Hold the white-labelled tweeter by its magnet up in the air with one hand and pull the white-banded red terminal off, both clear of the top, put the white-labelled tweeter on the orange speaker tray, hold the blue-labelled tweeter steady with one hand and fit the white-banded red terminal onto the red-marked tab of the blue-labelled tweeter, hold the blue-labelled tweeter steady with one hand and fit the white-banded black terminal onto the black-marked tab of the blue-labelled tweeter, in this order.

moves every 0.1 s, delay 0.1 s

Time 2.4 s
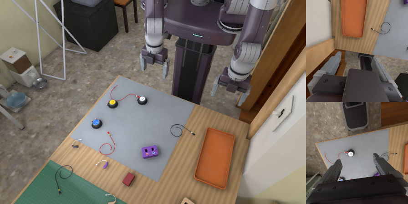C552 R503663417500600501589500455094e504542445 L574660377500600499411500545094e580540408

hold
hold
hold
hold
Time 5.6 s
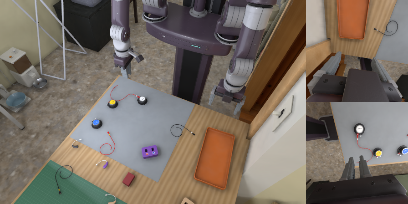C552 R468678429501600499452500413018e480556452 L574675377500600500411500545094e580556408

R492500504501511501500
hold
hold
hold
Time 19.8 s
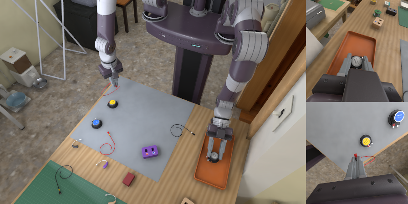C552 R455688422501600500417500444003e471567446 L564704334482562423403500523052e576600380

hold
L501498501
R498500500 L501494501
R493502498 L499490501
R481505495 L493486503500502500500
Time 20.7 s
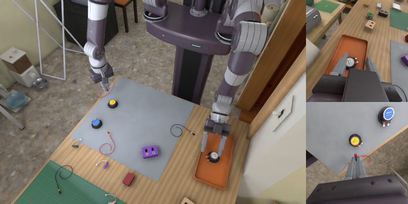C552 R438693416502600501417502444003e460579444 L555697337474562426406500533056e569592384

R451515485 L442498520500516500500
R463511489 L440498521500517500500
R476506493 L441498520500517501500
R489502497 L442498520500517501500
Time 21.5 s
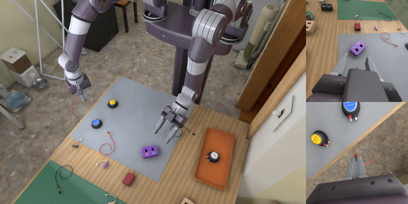C552 R417700410501600500417500444003e451591443 L502696355443562446432501573056e542592397

R501499500 L442498521501517501500
L442498521501517500500
L442498521500517500500
L443497521500517501500
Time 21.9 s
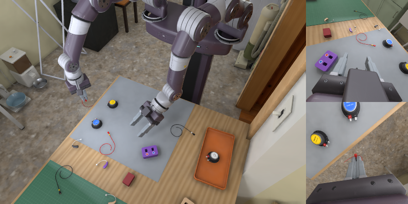C552 R417700410501600500417500444003e451591443 L475695364431562462452500588056e532595403

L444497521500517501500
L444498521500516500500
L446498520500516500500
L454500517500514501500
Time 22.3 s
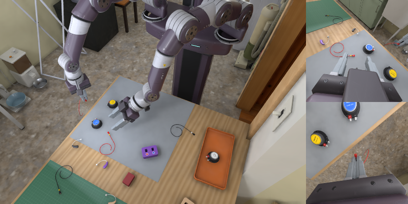C552 R417700410501600500417500444003e451591443 L449695373424562480475500597056e525603408

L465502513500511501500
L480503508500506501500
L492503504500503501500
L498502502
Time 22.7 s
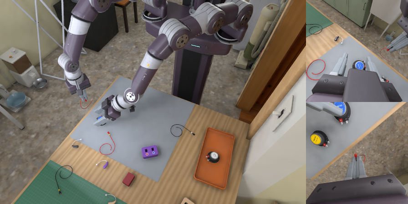C552 R417700410501600500417501444003e451591443 L436696378422562491489500599056e522611410

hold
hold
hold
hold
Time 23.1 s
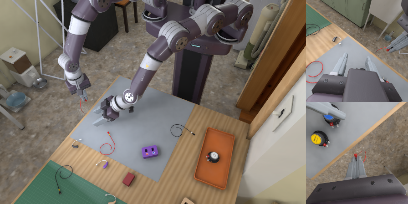C552 R417700410501600500417501444003e451591443 L435697378422562492489500599056e522611410

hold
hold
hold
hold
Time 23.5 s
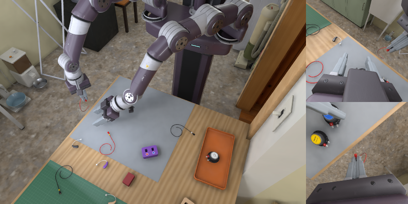C552 R417700410501600500417501444003e451591443 L435697378422561492489500599056e522611410

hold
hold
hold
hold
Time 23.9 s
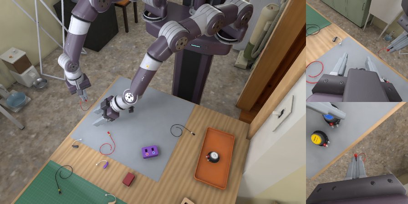C552 R417700410501600500417501444003e451591443 L435697378422561492489500599056e522611410

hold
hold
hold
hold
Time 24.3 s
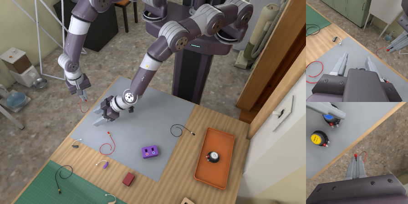C552 R417700410501600500417501444003e451591443 L435697378422561492489500599056e522611410

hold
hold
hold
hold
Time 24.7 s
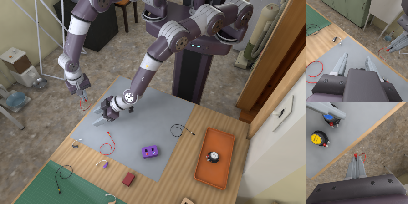C552 R417700410501600500417501444003e451591443 L435697378422561492489500599056e522611410

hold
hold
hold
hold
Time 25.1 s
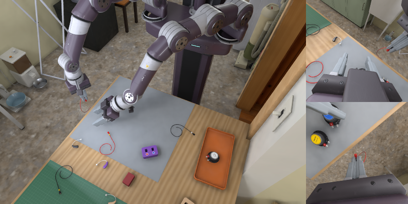C552 R417700410501600500417501444003e451591443 L435697378422561492489500599056e522611410

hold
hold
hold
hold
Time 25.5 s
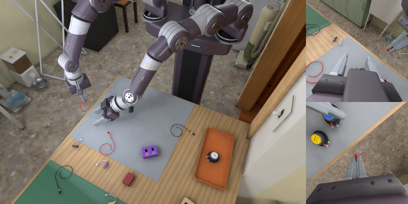C552 R417700410501600500417501444003e451591443 L435697378422561492489500599056e522611410

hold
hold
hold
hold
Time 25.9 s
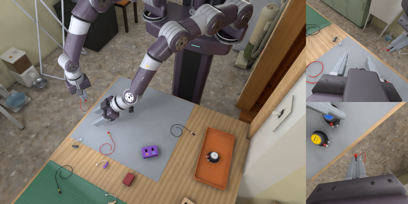C552 R417700410501600500417501444003e451591443 L435697378422561492489500599056e522611410

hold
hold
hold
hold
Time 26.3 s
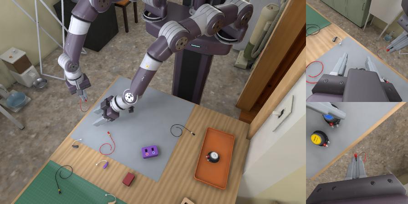C552 R417700410501600500417501444003e451591443 L435697378422561492489500599056e522611410

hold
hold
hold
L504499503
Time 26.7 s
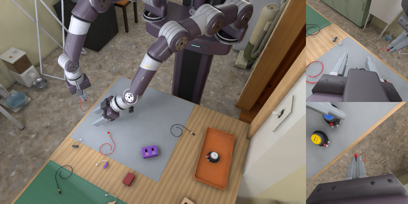C552 R417700410501600500417501444003e451591443 L435697378422561492489500599056e522611410

L507499506
L511500510500499500500
L513500513
L515501516500499500500
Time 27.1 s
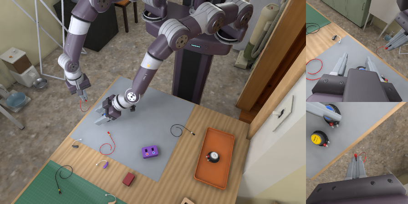C552 R417700410501600500417501444003e451591443 L438697381422561491488500599056e522608411

L514500515
L511500511
L507500508
L504500504500499500500
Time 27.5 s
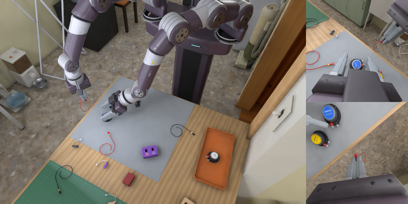C552 R417700410501600500417501444003e451591443 L443698387422561490488500599056e522604413

hold
hold
hold
hold
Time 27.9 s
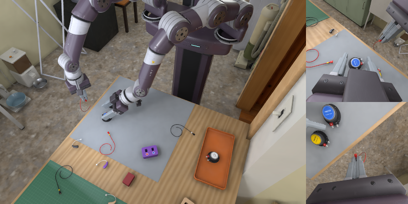C552 R417700410501600500417501444003e451591443 L444698387422561489487500599056e522604413

hold
L501503501
L500507501
L500510500
L500511500
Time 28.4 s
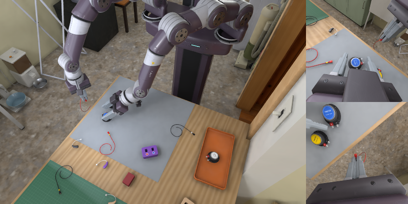C552 R417700410501600500417500444003e451591443 L443700387422562489487500599056e521607413

L501508500
L502505501
L502502501
hold
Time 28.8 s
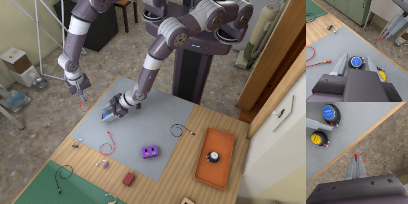C552 R417700410501600500417501444003e451591443 L443704387422562489487500599056e521610413

hold
L501499500500500500460
L501499500500500500460
L502499501500500500460
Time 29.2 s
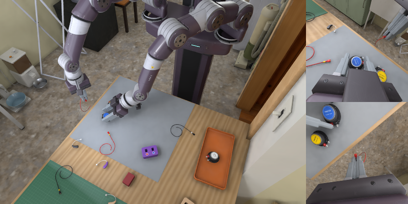C552 R417700410501600500417501444003e451591443 L443704387422562489487500599035e521610413

L502499501500500500490
R504500500 L501499500500500500490
R507501498 L501498500500500500490
R513504495500499501500 L499498499
R521507491 L497497497
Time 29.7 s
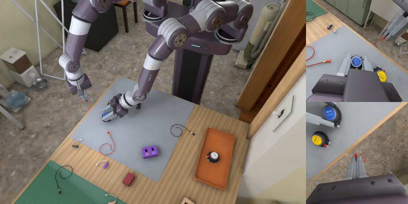C552 R419700409500600500417500444003e453592442 L443704387422562489487500599035e521611413

R526509489500499500500 L496497496
R527509489 L496497495
R523509489499499500500 L496499495
R518508489 L497500497
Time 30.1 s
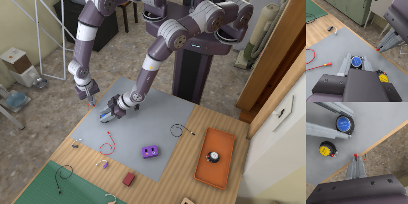C552 R429705404500600500418500443003e458594437 L440704385422562490487500599035e521613412

R513506492 L498500498
R508503495
R504501497
hold
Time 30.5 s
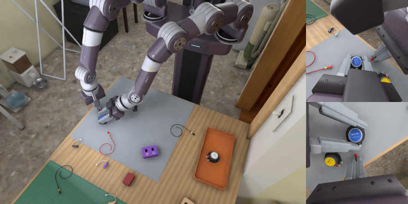C552 R434708400500600500418500442003e460596435 L439704384422562489487500599035e521614412

hold
hold
hold
hold
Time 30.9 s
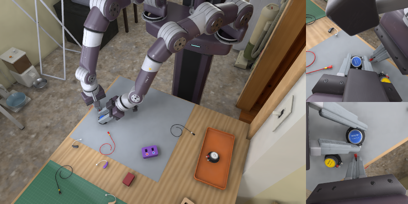C552 R434708400500600500418500442003e460596435 L439704384422562489487500599035e521614412

hold
hold
hold
hold
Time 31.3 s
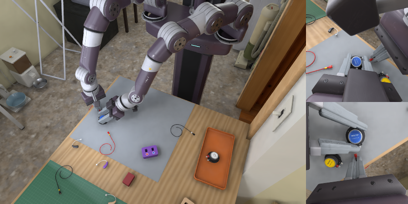C552 R434708400500600500418500442003e460596435 L439704384422562489487500599035e521614412

hold
hold
hold
hold
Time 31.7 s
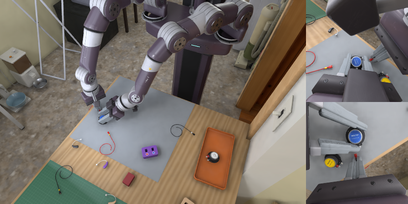C552 R434708400500600500418500442003e460596435 L439704384422562489487500599035e521614412

hold
hold
hold
hold
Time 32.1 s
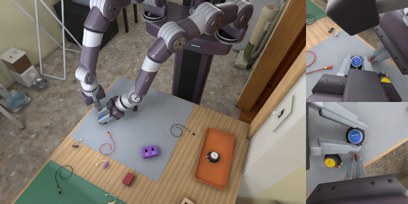C552 R434708400500600500418500442003e460596435 L439704384422562489487500599035e521614412

hold
hold
hold
hold
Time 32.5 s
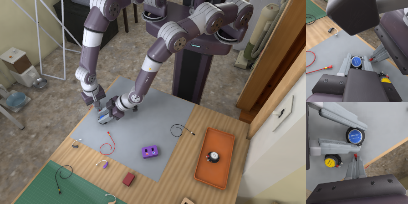C552 R434708400500600500418500442003e460596435 L439704384422562489487500599035e521614412

hold
hold
hold
R502500498501500500500
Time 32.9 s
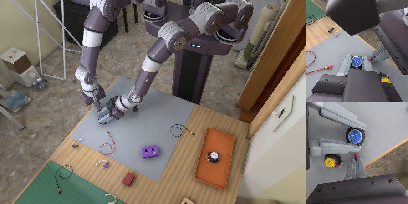C552 R434708400500600500418500442003e460596435 L439704384422562489487500599035e521614412

R504502496
R504504496501499500500
R503503496
R503501498
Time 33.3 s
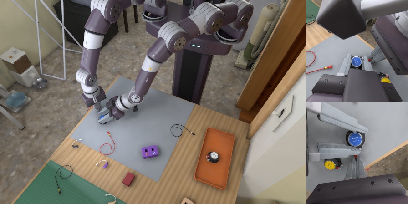C552 R434709398500600501419501442003e461598434 L439704384422562489487500599035e521613412

hold
hold
R501499500
hold
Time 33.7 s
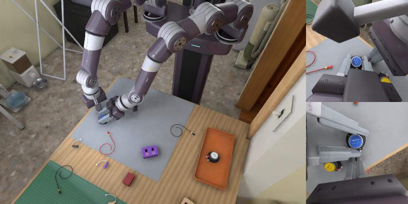C552 R435710398500600501419501441003e461598433 L439704384422562489487500599035e521614412

hold
hold
hold
hold
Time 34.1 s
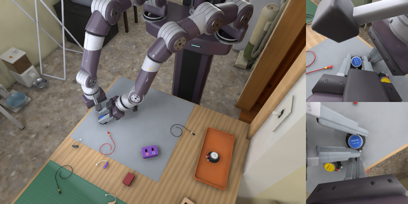C552 R435710398500600501419501441003e461598433 L439704384422562489487500599035e521614412

hold
hold
hold
hold
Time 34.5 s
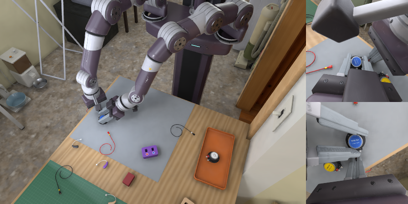C552 R435710398500600501419501441003e461598433 L439704384422562489487500599035e521614412

hold
hold
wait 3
R502499501
R503499499
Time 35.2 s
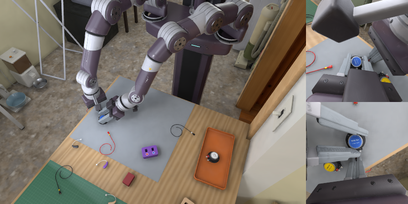C552 R435710398500600501419501441003e461598433 L439704384422562489487500599035e521614412

R504499497 L501500501
R505499495499501500500 L500501503
R506499494498501499500 L498503504
R506500493497501498500 L497504506
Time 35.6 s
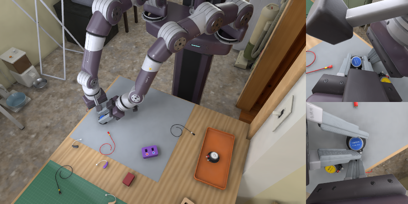C552 R436710397500600501418500442003e462599433 L439704384422562489486501599035e521614412

R507500492497500498500 L497505507
R506500493497500498500 L497505507
L497505507
hold
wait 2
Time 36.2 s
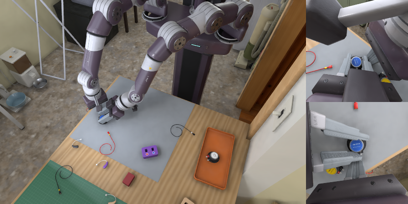C552 R436710396500600500418500443003e462599433 L439704384422562488486502599035e521614413

R506499492498500499500 L497505508
R507499492499500499500 L496506508
R506499492
R506499492498499499500
hold
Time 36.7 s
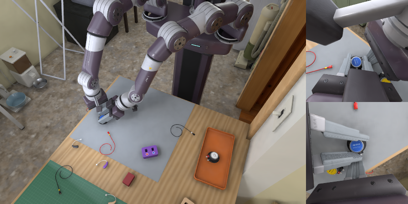C552 R436710396500600501418501443003e462600432 L439704384422562487486502599035e521614413

hold
R504499495 L498504507
R502499497499499500500 L499503505
R500499500 L501501503
R499499502 L502500501
